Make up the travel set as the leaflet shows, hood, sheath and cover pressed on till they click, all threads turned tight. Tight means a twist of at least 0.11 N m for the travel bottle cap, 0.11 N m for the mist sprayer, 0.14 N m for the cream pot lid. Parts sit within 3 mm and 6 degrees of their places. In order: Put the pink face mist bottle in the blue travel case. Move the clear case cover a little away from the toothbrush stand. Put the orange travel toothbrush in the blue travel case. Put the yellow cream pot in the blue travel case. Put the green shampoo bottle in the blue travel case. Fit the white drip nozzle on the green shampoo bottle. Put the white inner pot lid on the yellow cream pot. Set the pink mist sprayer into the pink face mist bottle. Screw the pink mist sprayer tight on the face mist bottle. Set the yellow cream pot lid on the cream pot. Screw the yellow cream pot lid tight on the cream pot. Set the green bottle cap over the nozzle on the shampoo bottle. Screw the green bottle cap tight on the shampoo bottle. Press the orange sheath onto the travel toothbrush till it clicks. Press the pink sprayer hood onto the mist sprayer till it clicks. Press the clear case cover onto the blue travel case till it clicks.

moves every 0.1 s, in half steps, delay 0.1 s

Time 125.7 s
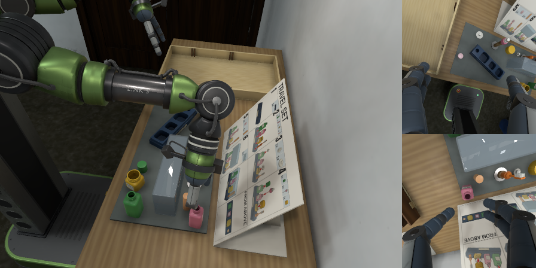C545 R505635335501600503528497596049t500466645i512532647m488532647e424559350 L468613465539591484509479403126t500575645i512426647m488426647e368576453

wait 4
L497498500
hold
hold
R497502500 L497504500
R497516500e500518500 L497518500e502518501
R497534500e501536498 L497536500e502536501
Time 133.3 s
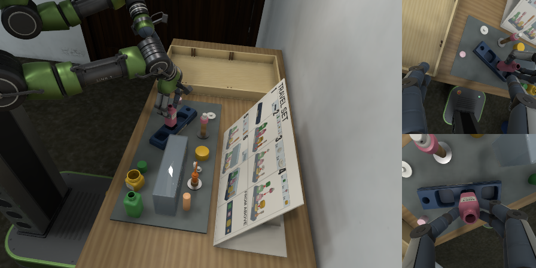C545 R481648422498600497448497414028t500477645i512523647m488522646e397585367 L468626466539591484509479403126t500575645i512426647m488426647e368589453

hold
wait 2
R498502499
R500506500497500500500
R500510500
R500512500496500499500
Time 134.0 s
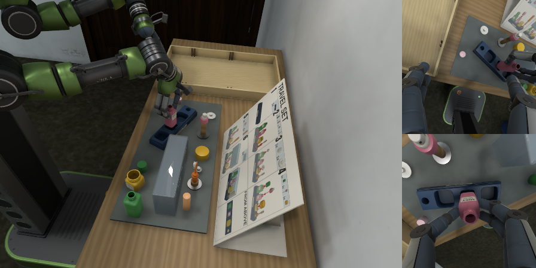C545 R481649422498600497448496414028t500477645i512523647m488522646e397585367 L468626466539591484509479403126t500575645i512426647m488426647e368589453

R500510500
R500510500
R497510500
R498512499
R498512499
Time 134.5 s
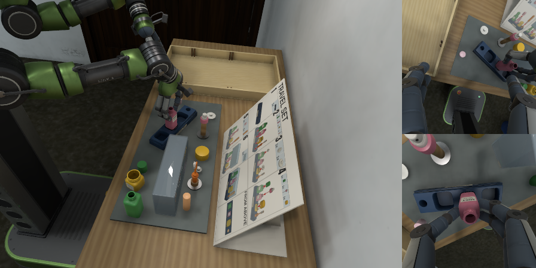C545 R481651422498600495448495415028t500477645i512523647m488522646e398584367 L468626466539591484509479403126t500575645i512426647m488426647e368589453

R498514499
R497514497
R497514497
R498514499
R498514499
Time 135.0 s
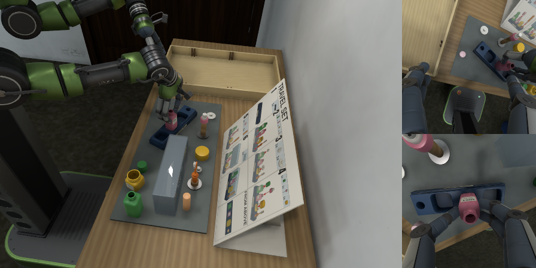C545 R481654422498600495448495415028t500477645i512523647m488522646e398584368 L468626466539591484509479403126t500575645i512426647m488426647e368589453

R498514499
R498514499
R498514499
R496510499
hold
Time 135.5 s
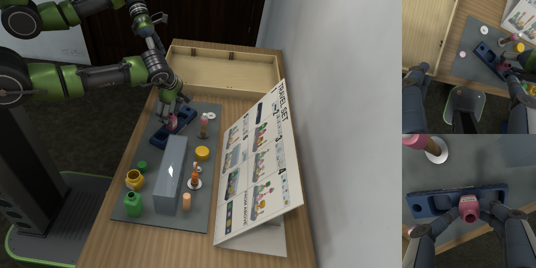C545 R481658422498600495448495415028t500477645i512523647m488522646e399584368 L468626466539591484509479403126t500575645i512426647m488426647e368589453

hold
Rt500509498i500491497
hold
R498500499
Rt500506498i500494498m500495498 Lt500494500i500506500m500506500
Rt500502500i500499500m500499500 Lt500488500i500512500m500512500
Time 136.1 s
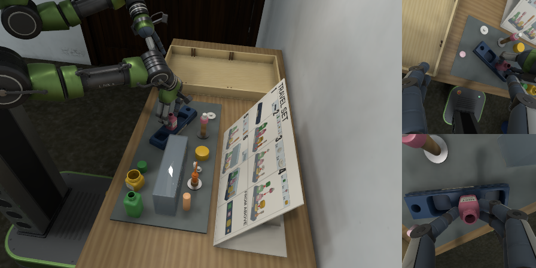C545 R481658422499600495448495415028t500477645i512522646m488522646e399584368 L468626466539591484509479403126t500575645i512426647m488426647e368589453

R498498499t500499500i500501500m500501500 Lt500488500i500512500m500512500
Rt500498500i500502500m500503500 Lt500489500i500511500m500511500
R498494499t500496500i500503500m500504500 Lt500489500i500511500m500511500
R498478499t500496500i500504500m500504500 Lt500489500i500511500m500511500
R496456492501500498500i500503500 L499500489501504498500t500489500i500511500m500511500
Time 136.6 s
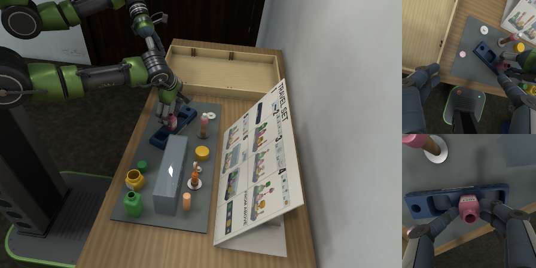C545 R481658422498600495448495415035t500474645i512526646m488526646e399584368 L468626466539591484509479403095t500557646i512445647m488445647e368589453

R489428470502500494500t500498500 L505504463503518497500t500495500i500504500m500504500
R477416437504498485500 L511512426505538494500t500500499
R463420394506494474500 L520520384509562489500t500496500i500503500m500503500
R451434358507492467500 L525524350511578486500t500479498i500516499m500516499
R444448335508490462500 L529528330513588485500t500497500i500503500m500503500
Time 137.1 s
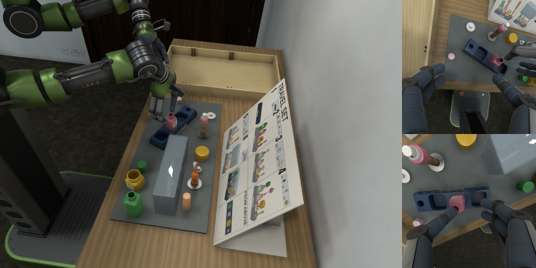C545 R478644412508600498450502414040t500471646i512528647m488528646e389587361 L471628453538590478486482403078t500548646i512453647m488453647e369590455

R440454327505490463500 L531528321514592483500t500502500i500500499m500500499
R439460326504490464500 L532530319514594483500t500509500i500494500m500494500
R440462327501492467500 L533530318513594485500t500504500
R440464327497492472500 L535530319514594486500
R442464325496492476500 L535530319516594487500
